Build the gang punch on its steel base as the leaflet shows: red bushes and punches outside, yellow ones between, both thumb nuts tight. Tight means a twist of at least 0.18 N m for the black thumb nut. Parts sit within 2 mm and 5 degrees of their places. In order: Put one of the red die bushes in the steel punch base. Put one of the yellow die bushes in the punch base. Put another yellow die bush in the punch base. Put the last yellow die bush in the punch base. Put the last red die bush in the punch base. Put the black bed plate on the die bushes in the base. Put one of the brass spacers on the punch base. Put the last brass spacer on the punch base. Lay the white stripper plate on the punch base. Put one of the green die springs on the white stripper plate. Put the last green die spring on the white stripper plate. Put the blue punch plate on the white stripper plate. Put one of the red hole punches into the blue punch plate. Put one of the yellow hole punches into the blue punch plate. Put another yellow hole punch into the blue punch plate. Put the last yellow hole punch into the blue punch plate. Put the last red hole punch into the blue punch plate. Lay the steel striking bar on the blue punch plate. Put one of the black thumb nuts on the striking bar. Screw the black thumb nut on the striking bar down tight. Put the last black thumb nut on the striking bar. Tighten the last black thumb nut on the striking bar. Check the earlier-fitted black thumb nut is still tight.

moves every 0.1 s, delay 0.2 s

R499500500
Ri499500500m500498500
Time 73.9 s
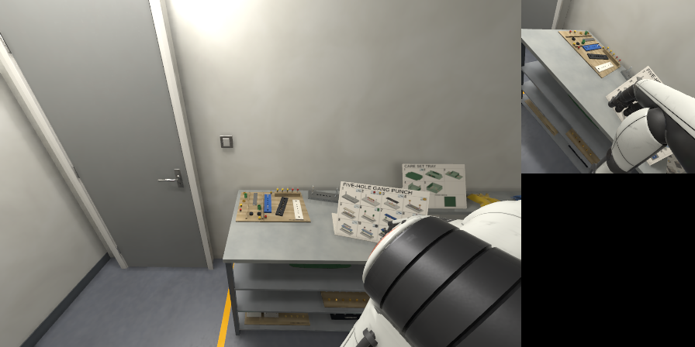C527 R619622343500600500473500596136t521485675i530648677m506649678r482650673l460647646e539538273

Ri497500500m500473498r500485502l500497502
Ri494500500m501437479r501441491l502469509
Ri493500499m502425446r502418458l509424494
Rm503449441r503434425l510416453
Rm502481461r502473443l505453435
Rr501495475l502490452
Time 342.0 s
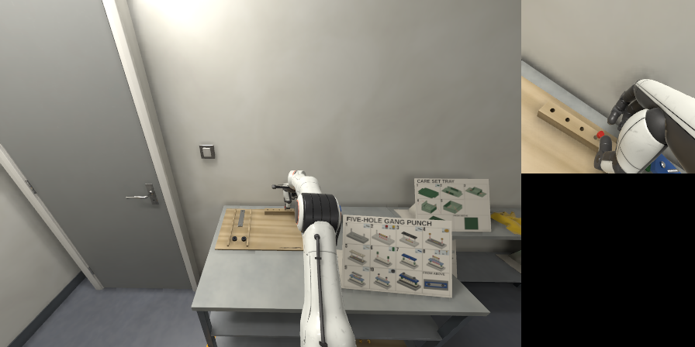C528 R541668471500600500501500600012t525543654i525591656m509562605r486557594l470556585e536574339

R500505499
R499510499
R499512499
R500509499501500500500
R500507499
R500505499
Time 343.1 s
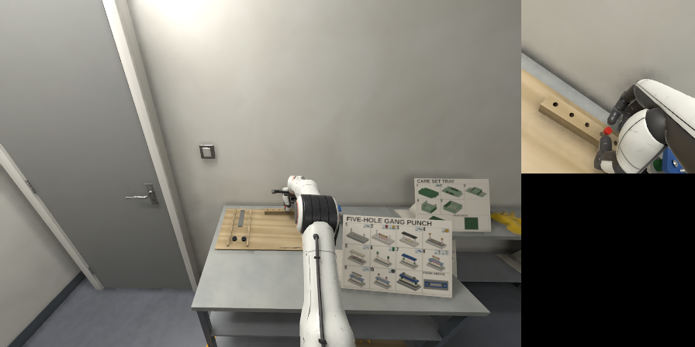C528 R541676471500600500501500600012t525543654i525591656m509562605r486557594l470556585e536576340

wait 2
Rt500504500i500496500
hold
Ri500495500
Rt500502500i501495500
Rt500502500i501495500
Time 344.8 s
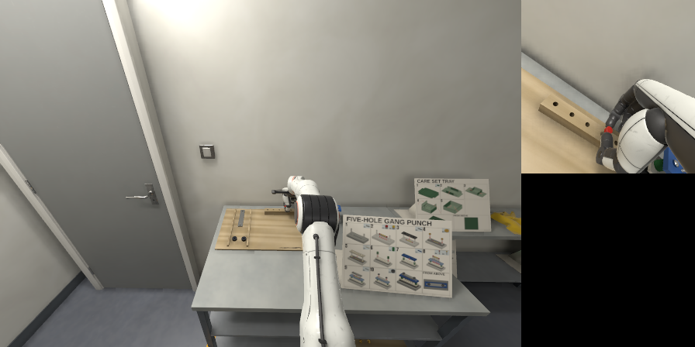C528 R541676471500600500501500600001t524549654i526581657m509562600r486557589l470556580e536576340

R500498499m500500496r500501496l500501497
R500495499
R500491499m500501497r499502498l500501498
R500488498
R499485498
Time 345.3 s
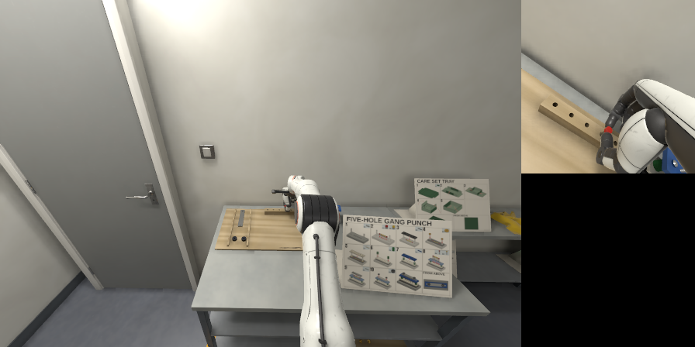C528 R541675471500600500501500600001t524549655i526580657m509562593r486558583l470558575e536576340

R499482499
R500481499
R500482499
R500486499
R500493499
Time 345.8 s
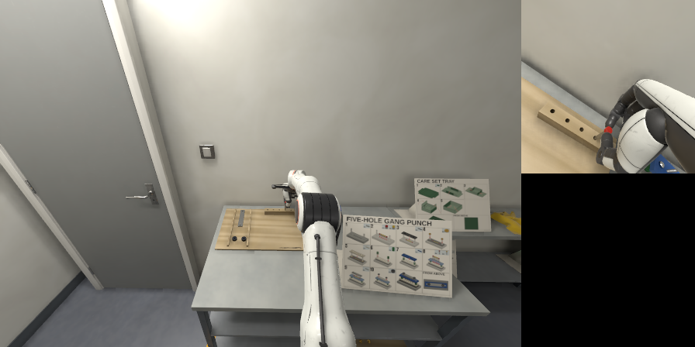C528 R541667470500600500501500600001t524549655i526580657m509563592r486560582l469559574e536573338

hold
hold
hold
R500488499
R501476499
R505461499
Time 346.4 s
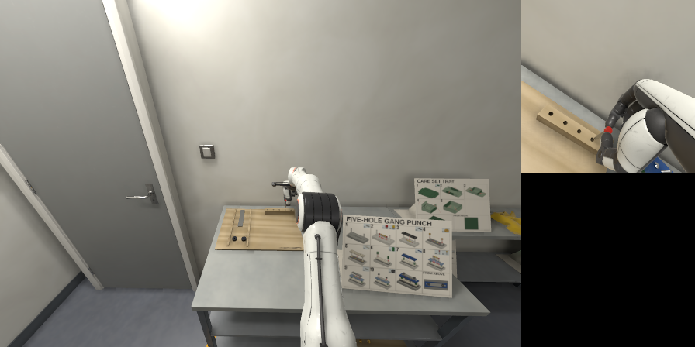C528 R541664471500600500501500600001t524549655i526580657m509563592r486560582l469559574e536572337

R512457498500502500500
R529467498500504500500
R544484497500506500500
R553494497501507500500
R554497496501507500500
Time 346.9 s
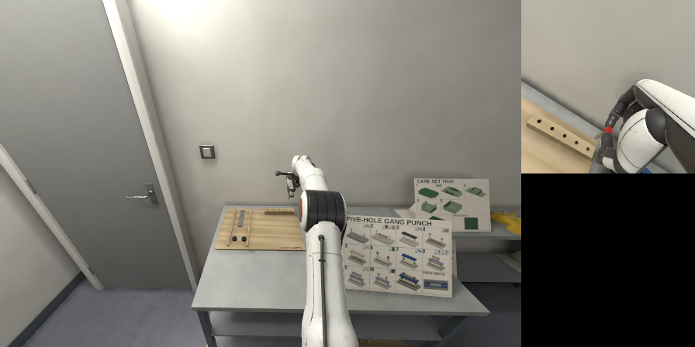C528 R547647470501600501504499600001t524549655i526580657m509563592r486560582l469559574e538569335

R553499496501507500500
R552502497501508500500
R547509497501507499500
R538514497501505499500
R522516498501503499500
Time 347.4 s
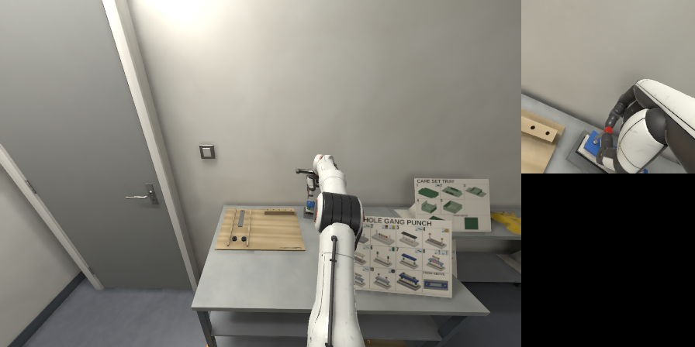C528 R577646469500600502518498598001t524549655i526580657m509563592r486560582l469559574e548571335

R508515499
R500509499
Rt501504498r500501499
hold
hold
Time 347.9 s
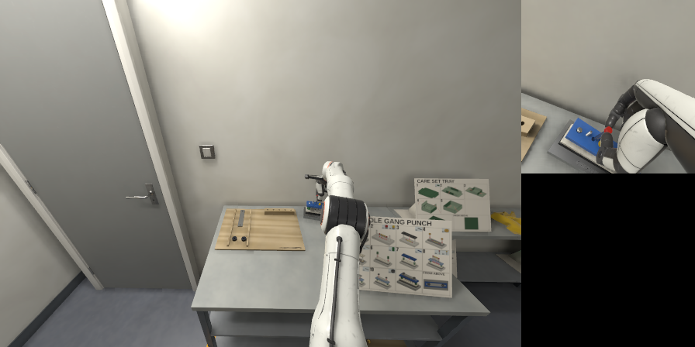C528 R588654469501600503523497597001t524549655i526580657m509563592r486560582l469559574e552575336

hold
R499499499
R498499499
hold
hold
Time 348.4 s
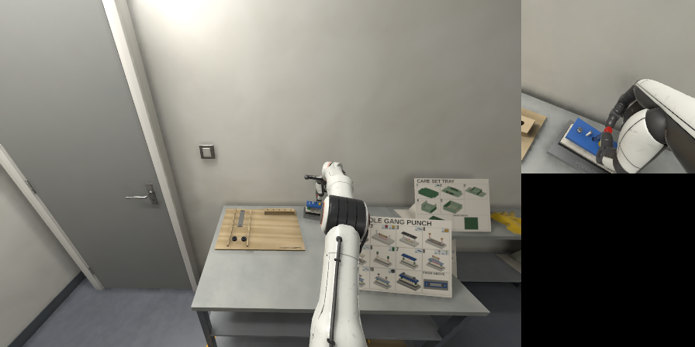C528 R588654469501600503523497597001t525550654i526580657m509563592r486560582l469559574e552575336

hold
R499499498501501500500
R499501498502501501500
R499501499
R500501499
R500501499
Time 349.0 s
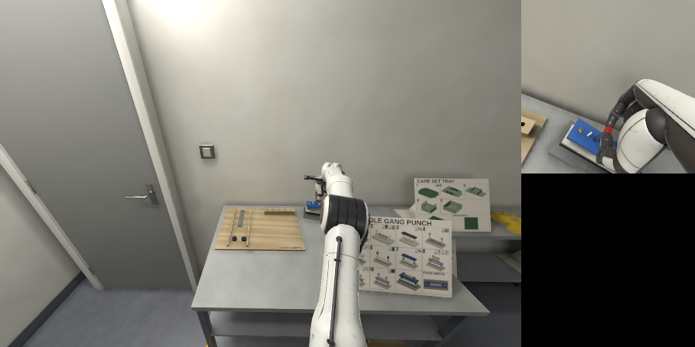C528 R587655469501600504524496597001t525550654i526580657m509563592r486560582l469559574e551574335

R499501498
R499501499
R499501499
R500503499
R500503498
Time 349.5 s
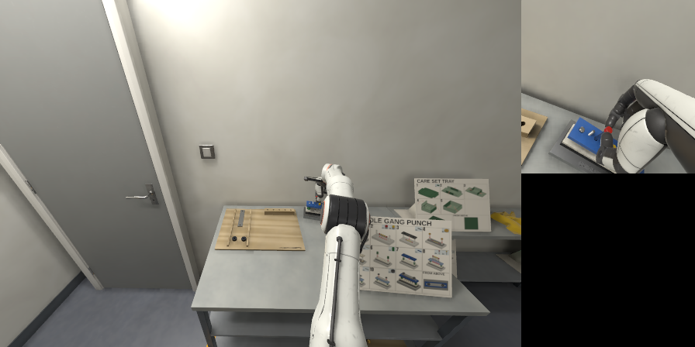C528 R587656469500600505524495597001t525550654i526580657m509563592r486560582l469559574e551574336

R499503498t501503500i500496498
R499503498
hold
hold
R499500498
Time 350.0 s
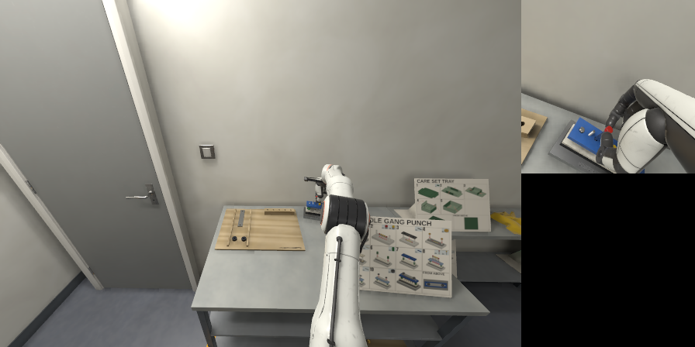C528 R587657469500600505524495597001t525550654i526580656m509563592r486560582l469559574e552574336

R499497498
R499493499
R500490499
hold
hold
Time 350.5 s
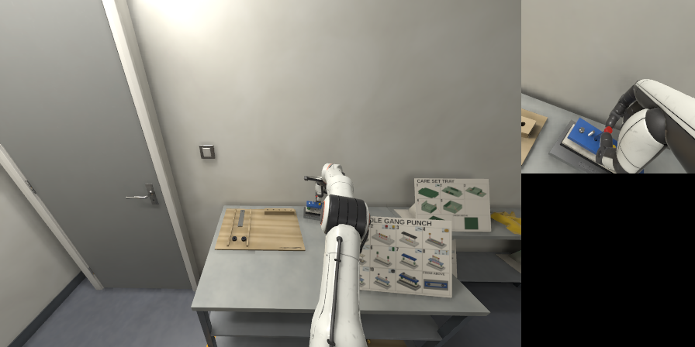C528 R587655469500600505524495597001t525549655i526580656m509563592r486560582l469559574e551574335

R499499499
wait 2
R499500498501500499500
R499501498
R499501499
R500502499
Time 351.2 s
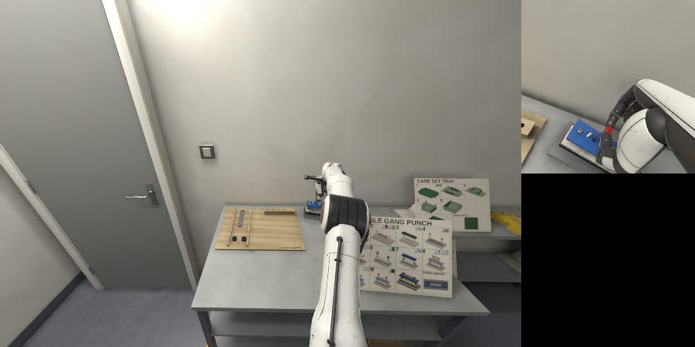C528 R587654469501600505524495597001t525549655i526580656m509563592r486560582l469559574e551573335

R500502499
R500501499
R499501499
R499502498
R499502498
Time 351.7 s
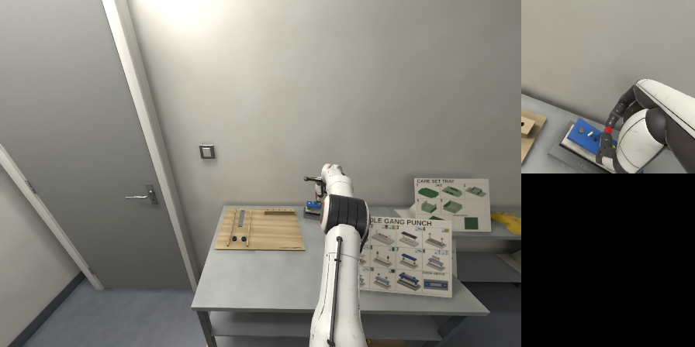C528 R587656469501600505524495597001t525549655i526580656m509563592r486560582l469559574e551573335

R500502499
hold
hold
hold
hold
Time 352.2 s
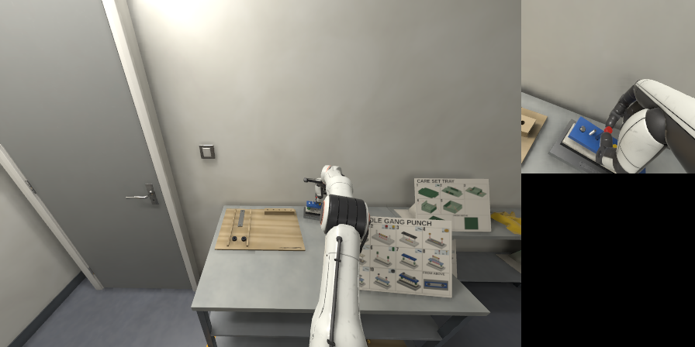C528 R587658469501600505524495597001t525549655i526580656m509563592r486560582l469559574e551574335

hold
R499504499501500500500
R499509499
R500512498
R500511499
R499512498
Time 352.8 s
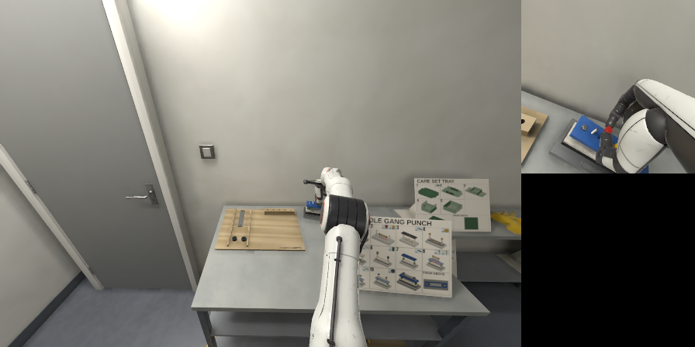C528 R587660469501600506524494597001t525549655i526580656m509563592r486560582l469559574e551574336

R499511499
R499507499
R499504499
hold
hold
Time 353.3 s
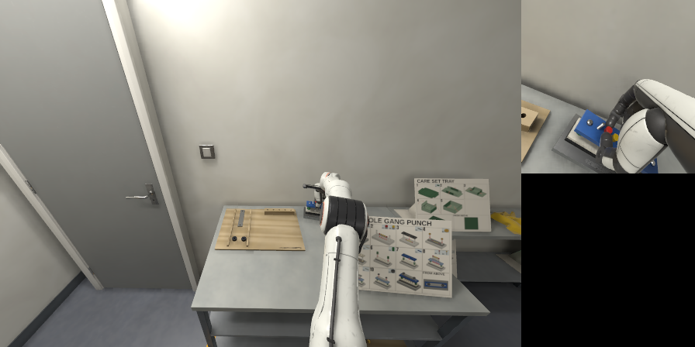C528 R587666469501600506524494597001t525549655i526580656m509563592r486560582l469559574e552576337

hold
Rt500503499i501497499
Rt500501500i500499500
Rt500499500i500501500
Rt500498500
Rt500498500i500502499
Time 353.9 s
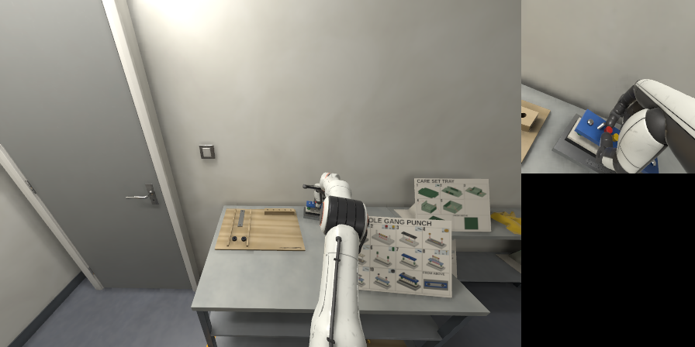C528 R587667469501600506524494597001t525549655i526581657m509563592r486560582l469559574e552576337

Rt500497500i499502499
Rt500494501i499507500m500500502r500499502l500499502
Rt500492500i499507500m500499507r500500504l501498505
Rt500492501m500500509r500500505l500499505
Rt500495500m500500508r500500505l500500504
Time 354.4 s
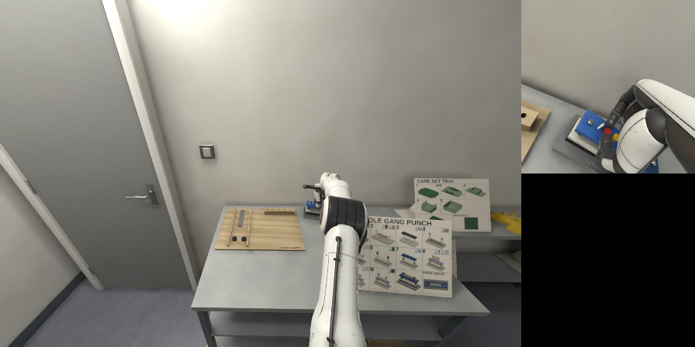C528 R587667469501600506524494597007t525546655i525585656m509563592r486560582l469558574e552576337

Rm500499505r500499503l500500504
Rm500500503r500500503
Rm500500503r500500503l501500502
Rt499501500r500500503l501499502
Rr500499502
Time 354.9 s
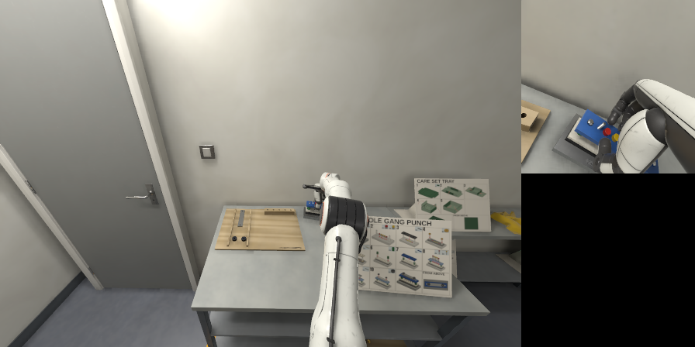C528 R587667469501600506524494597016t525539654i525590656m509562603r486559589l469557582e552576337

Rt499502500
Rr500499501l501499501
R500499499r500499501
R501498499t501501500r500499501
Rt501502501r500499501
hold
R499499499t500502500
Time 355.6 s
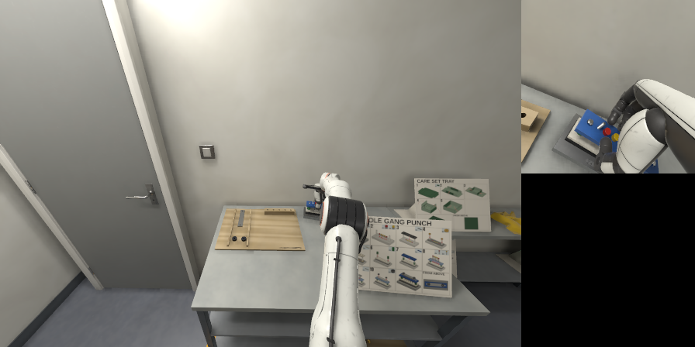C528 R587667469501600506524494597014t524541654i525590656m509562605r486558593l470555585e552576337

hold
R499496499t500496499i500504500
R499490498
R495483498501502500500
R486477497501506500500t500499500
R475479496500510501500
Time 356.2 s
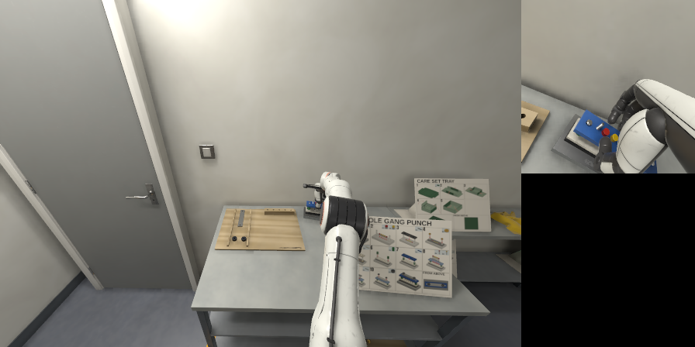C528 R587665469501600506524494597017t524539654i525593656m509562605r486557594l470555585e552575336

R467486495500514502500
R462493494501516501500
R459495494501517501500
R458496494501517502500
R458498494500518502500
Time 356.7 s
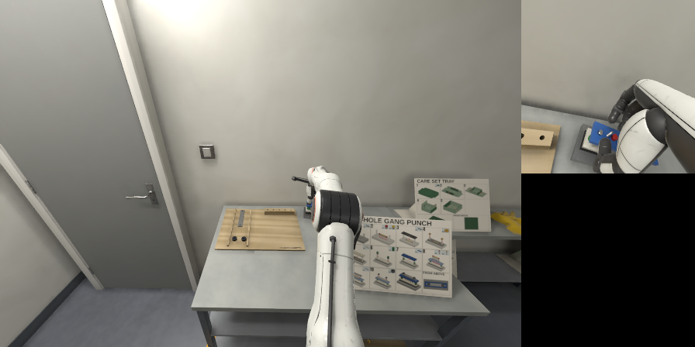C528 R573657467500600508544493590018t524538654i525594656m509562605r486557594l470555585e543567332

R457498493500519501500
R457498494500518501500
R457499494501518502500
R457500494501518502500
R458500494500518502500
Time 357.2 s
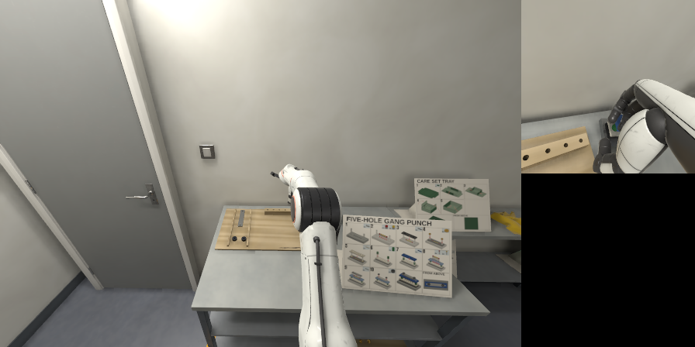C528 R551655464499599511572493569018t524538654i525594656m509562605r486557594l470555585e530564331

R456501494500519502500
R456502494500519502500
R457502494500518502500
R458502494500518502500
R458503494500518502500
